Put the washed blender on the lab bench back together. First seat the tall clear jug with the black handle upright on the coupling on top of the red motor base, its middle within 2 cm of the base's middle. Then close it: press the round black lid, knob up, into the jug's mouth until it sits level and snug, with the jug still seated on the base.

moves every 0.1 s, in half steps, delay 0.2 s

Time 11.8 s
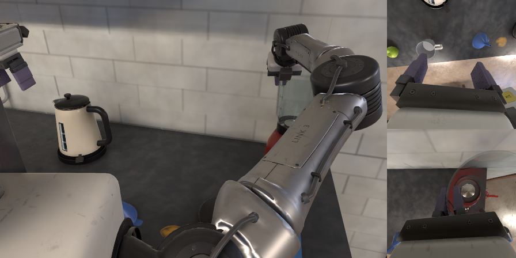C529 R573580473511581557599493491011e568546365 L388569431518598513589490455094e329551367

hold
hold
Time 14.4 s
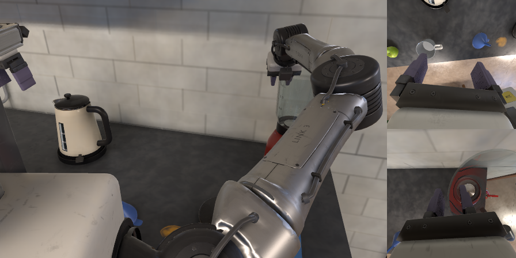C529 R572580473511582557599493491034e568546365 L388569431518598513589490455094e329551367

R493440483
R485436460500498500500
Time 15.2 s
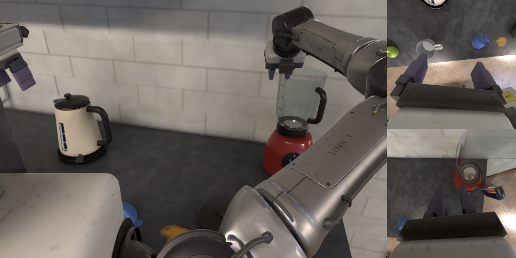C529 R564569451508581557600494495034e580540348 L388569431518598513589490455094e329551367

R452570423499494504532
R452584437499494504500
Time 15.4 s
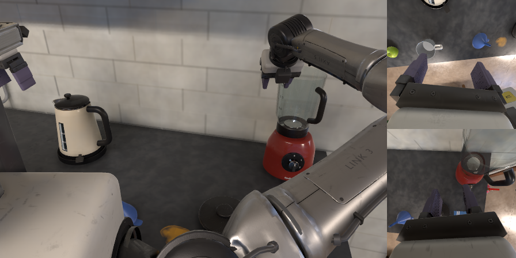C529 R559572441506581558600494497051e586543340 L388569431518598513589490455094e329551367

R454594449498492502500
R457600453498492502500
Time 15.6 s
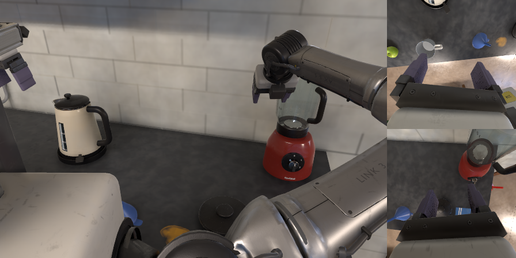C529 R554580433504581559600496499069e590547335 L388569431518598513589490455094e329551367

R458600457500494502500
R458598457500494502500
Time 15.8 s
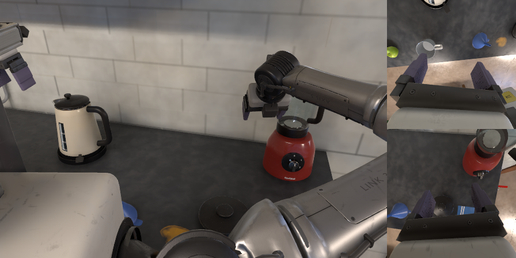C529 R549590428502581558600496502078e592552333 L388569431518598513589490455094e329551367

R456596457500494502500e509548496
R458596457500494502500e508546499
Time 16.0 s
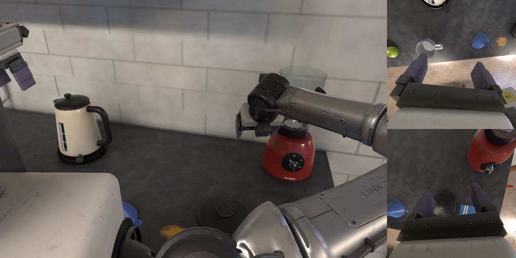C529 R544601423500581559600497504078e593556331 L388569431518598513589490455094e329551367

R458598457500494502500e505534503
R458596459500494502500
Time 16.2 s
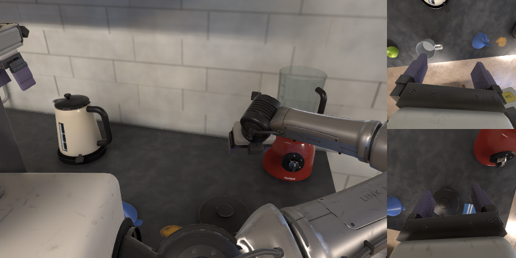C529 R540611419498581559600497506078e594561331 L388569431518598513589490455094e329551367

R458594459500494502500
R460590460500494502500e493540519
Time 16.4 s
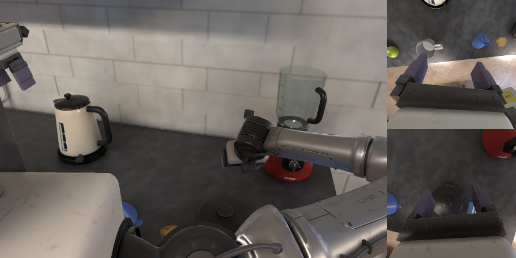C529 R535622414497581559600498509078e595565332 L388569431518598513589490455094e329551367

R465574465498494502500
R475556474498496502500
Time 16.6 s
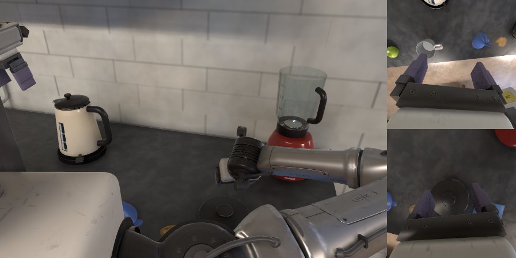C529 R531632410495580559599498511078e594568334 L388569431518598513589490455094e329551367

R488528488
R497510496
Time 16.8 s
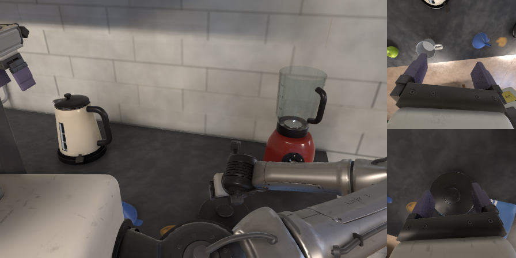C529 R527639406493581559599499513078e593572335 L388569431518598513589490455094e329551367

hold
hold
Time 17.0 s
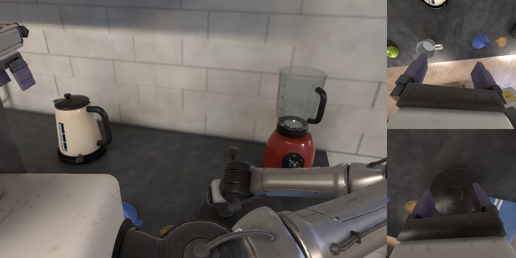C529 R526641405493581559599500513078e593573337 L388569431518598513589490455094e329551367

hold
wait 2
R499512506
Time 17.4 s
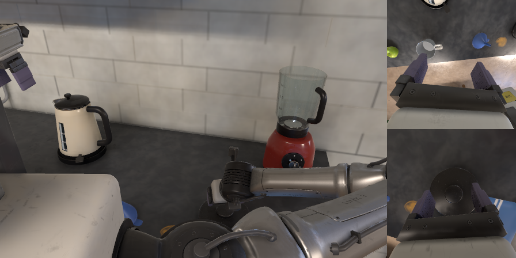C529 R526641405493581558599500513078e593573336 L388569431518598513589490455094e329551367

R500526512
R498532513
R497530509502498500460e495520509
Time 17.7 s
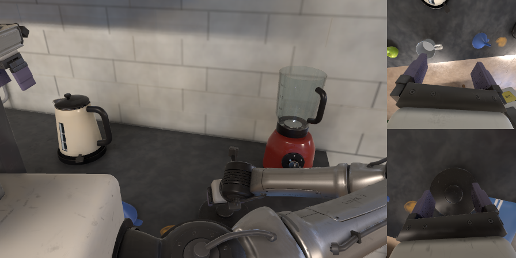C529 R526642406493581558599500513078e593574337 L388569431518598513589490455094e329551367

R499528506502498502460e497520505
R500524502500500502460e500516500
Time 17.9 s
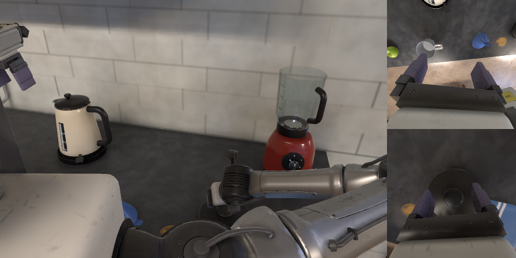C529 R526646407493581558599500513078e592575339 L388569431518598513589490455094e329551367

R500514500e498508502
R500506500500500498460
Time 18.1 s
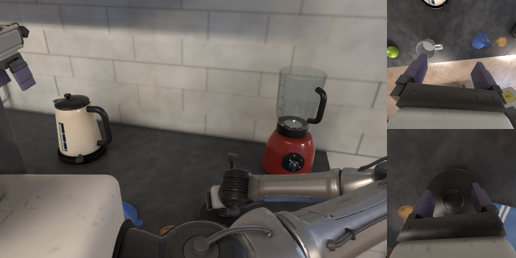C529 R526649408492580559599500514078e592577340 L388569431518598513589490455094e329551367

R500500500500500500460
R502498500500500500460
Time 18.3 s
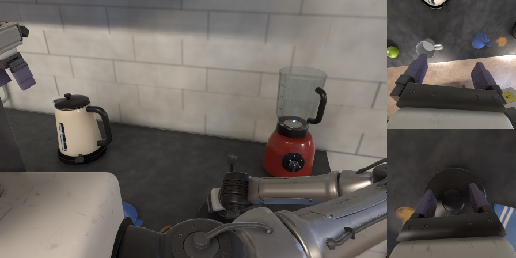C529 R526651408492580559599500513066e591578340 L388569431518598513589490455094e329551367

R502500500500500500490
R500500500500500500490
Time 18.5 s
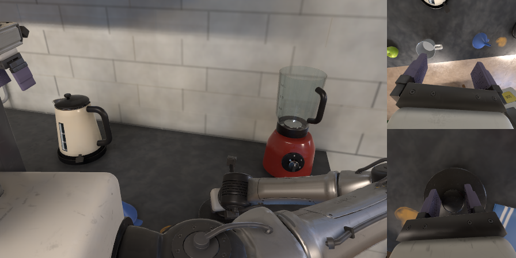C529 R526651408492580559599500513051e591578340 L388569431518598513589490455094e329551367

R500500500500500500490
hold
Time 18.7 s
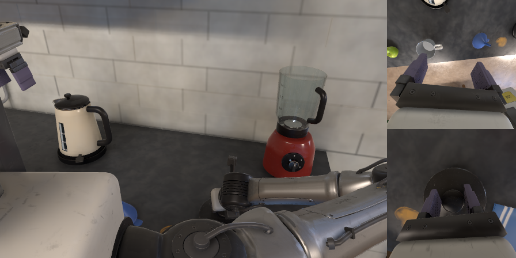C529 R526651408492580559599500513050e591578340 L388569431518598513589490455094e329551367

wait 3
R500478500
R500454502
R505430507500502500500
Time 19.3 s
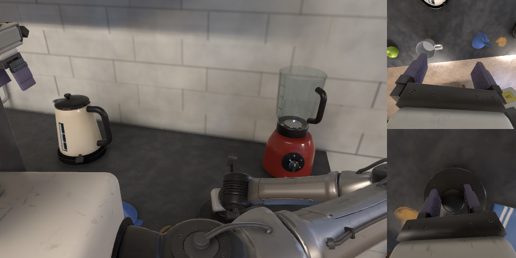C529 R526651408492580559599500514050e591578340 L388569431518598513589490455094e329551367

R511412514500504500500
R518404523500504500500e507462481 Le500502500
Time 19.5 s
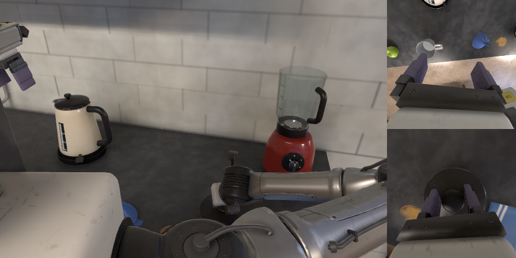C529 R527644408492580559599500513050e592577338 L388569431518598513589490455094e329551367

R526402530500506500500
R531402535500506500500
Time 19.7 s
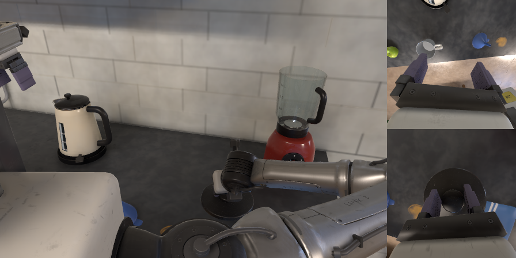C529 R528634410493580559599500512050e593574336 L388569431518598513589490455094e329551367

R531402535500506500500
R529402536500508500500
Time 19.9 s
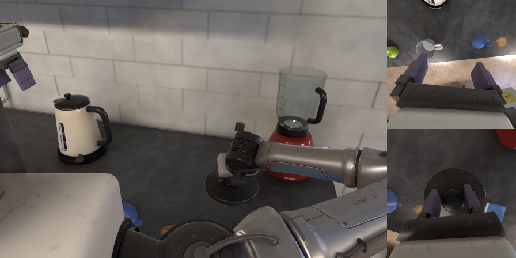C529 R531624413494580559600500510050e594570334 L388569431518598513589490455094e329551367

R529400536500508500500e494466503
R529400538500506500500
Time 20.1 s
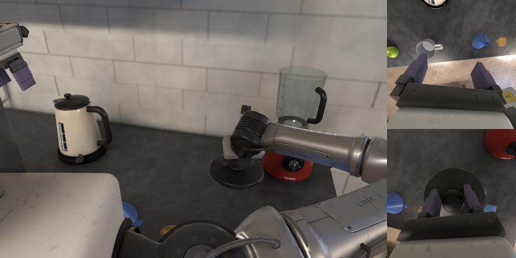C529 R534614417495581559600500507050e594567333 L388569431518598513589490455094e329551367

R531402537500506500500
R531404535500506500500
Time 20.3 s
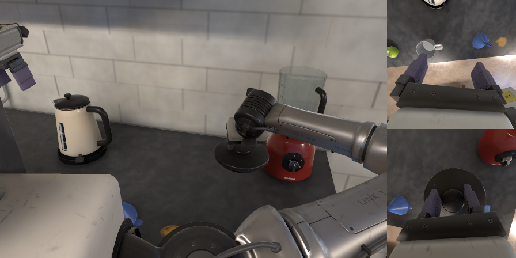C529 R537603421497581559600500505050e594564333 L388569431518598513589490455094e329551367

R529402536502506500500
R529400536502508500500
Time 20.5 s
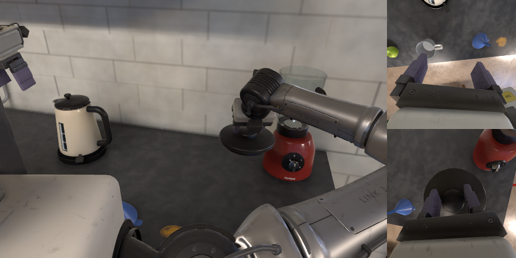C529 R541592425498581559600501502050e593561334 L388569431518598513589490455094e329551367

R531404535500508498500e481456522
R538408542500506498500
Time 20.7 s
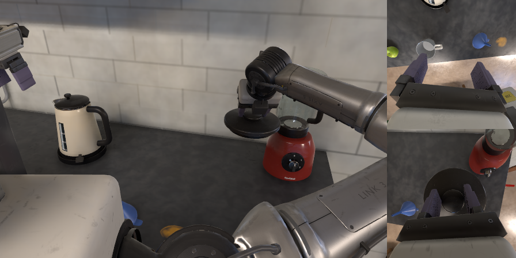C529 R544582428499581559600501500050e592558335 L388569431518598513589490455094e329551367

R545416549500506500500
R555434557500508500500
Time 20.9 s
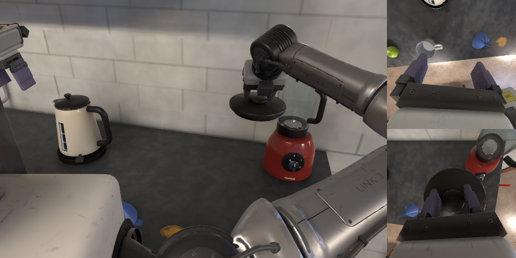C529 R547572432502581559600500498050e590553338 L388569431518598513589490455094e329551367

R564448566502508500500
R572470573502508500500
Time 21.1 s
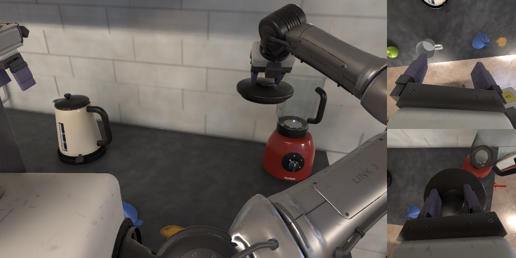C529 R552563438502581559600500495050e588550340 L388569431518598513589490455094e329551367

R576486574502508500500
R573494570502508498500
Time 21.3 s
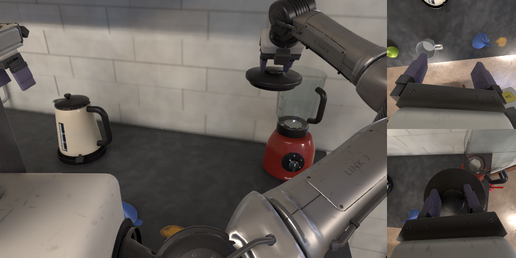C529 R560558445504581559600500493050e585547344 L388569431518598513589490455094e329551367

R568498565502506498500
R554500553500504500500
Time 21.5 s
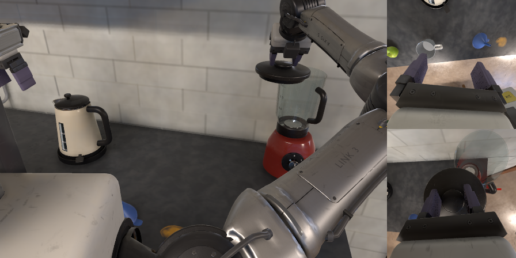C529 R568557453506581559599501490050e582546349 L388569431518598513589490455094e329551367

R539502538500504500500
R520500519
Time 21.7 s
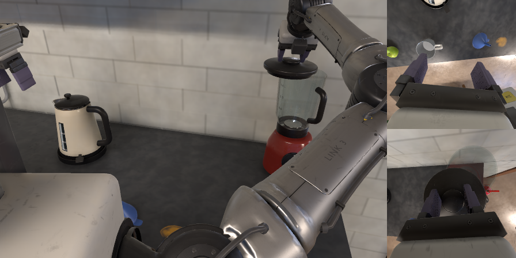C529 R574557460507581559599500488050e578546354 L388569431518598513589490455094e329551367

hold
hold
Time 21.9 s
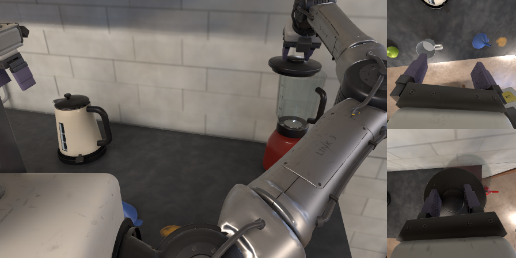C529 R578557463507581558599501487050e575546358 L388569431518598513589490455094e329551367

hold
hold
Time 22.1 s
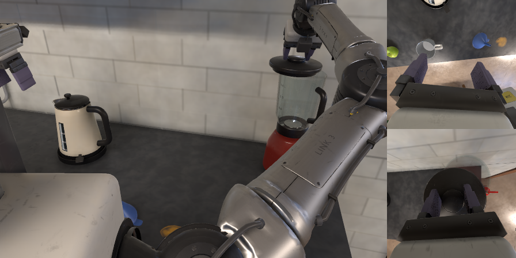C529 R578557463508581559599500487050e574546359 L388569431518598513589490455094e329551367

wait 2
R515502514
R532502529
R541502539502500498500
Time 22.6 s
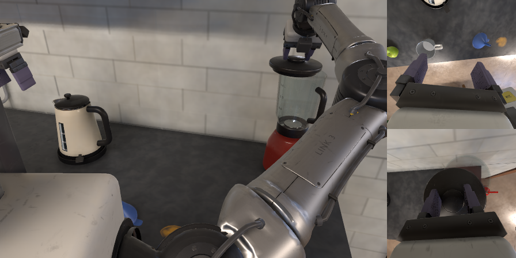C529 R578557463508581559599500487050e574546359 L388569431518598513589490455094e329551367

R544506541
R534516531
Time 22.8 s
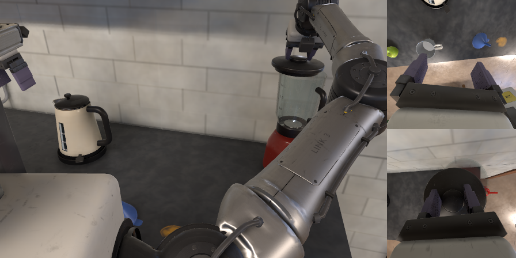C529 R581557466507581558599501487050e571546362 L388569431518598513589490455094e329551367

R517522517
R507516507
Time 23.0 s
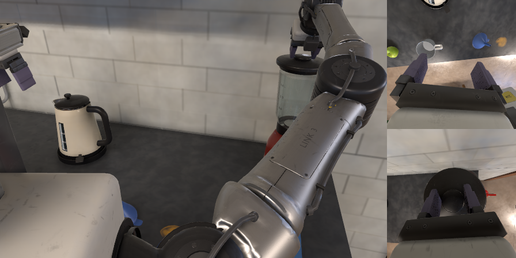C529 R586558470508580559599500487050e566546367 L388569431518598513589490455094e329551367

hold
hold
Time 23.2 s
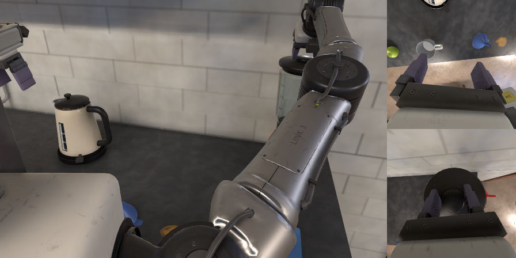C529 R588560473508580559599500487050e563547370 L388569431517598513589490455094e329551367

hold
R500502498
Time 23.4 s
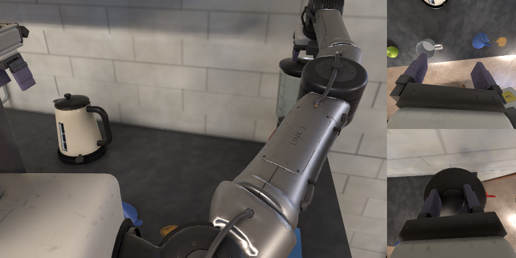C529 R588561473508580559599499487050e563548370 L388569431518598513589490455094e329551367

R500506498500500502500
R500508498
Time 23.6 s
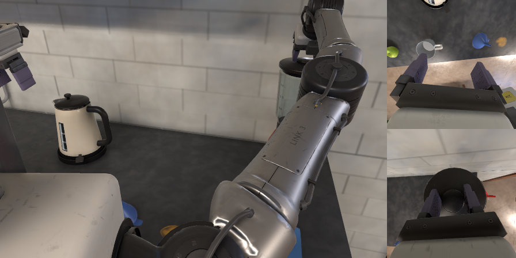C529 R588561473508580559599499487050e563548370 L388569431518598513589490455094e329551367

R500510498
R500512500
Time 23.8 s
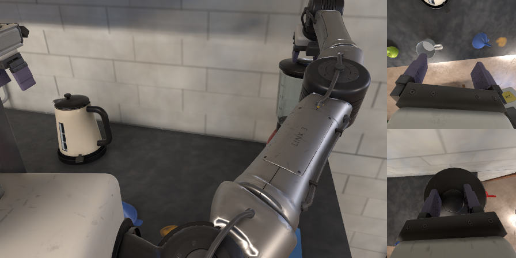C529 R588562472508580559599500487050e564548370 L388569431518598513589490455094e329551367

R498512500
R500510500
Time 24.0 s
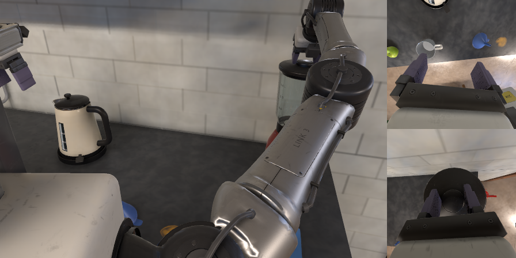C529 R588563472508580559599500487050e565548369 L388569431518598513589490455094e329551367

R500510500
R500512500
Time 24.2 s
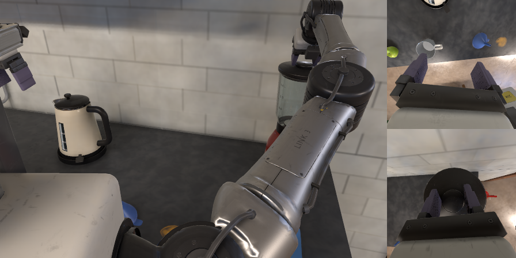C529 R588564472508580559599500487050e566549369 L388569431518598513589490455094e329551367

R500512500
R500516500
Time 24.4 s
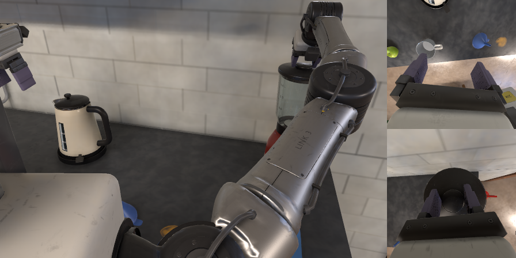C529 R588565472508580559599500487050e566550368 L388569431518598513589490455094e329551367

R500522500
R500526500
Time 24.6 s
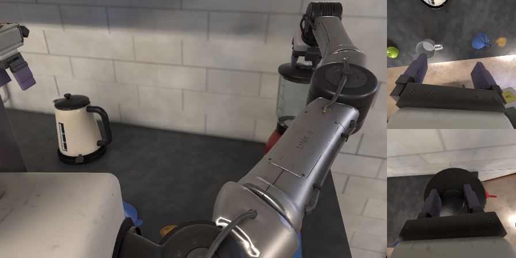C529 R588565472508580559599500487050e567550368 L389569431518598513589490455094e329551367

R500502498
hold
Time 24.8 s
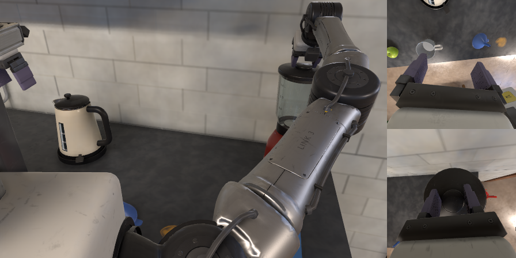C529 R588565472508580560599500487050e567550367 L389569431518598513589490455094e329551367

hold
hold
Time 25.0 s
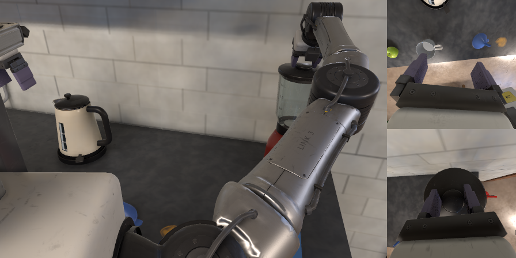C529 R588565472508580559599500487050e567550368 L388569431518598513589490455094e329551367

hold
hold
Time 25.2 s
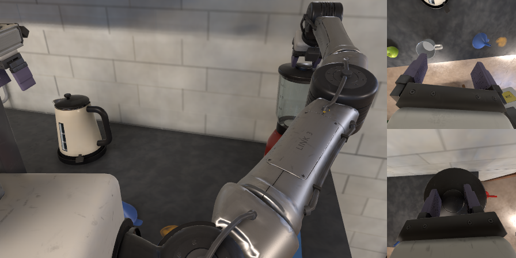C529 R588565472508580559599500487050e567550368 L388569431518598513589490455094e329551367

R500502502498500500516
hold
hold
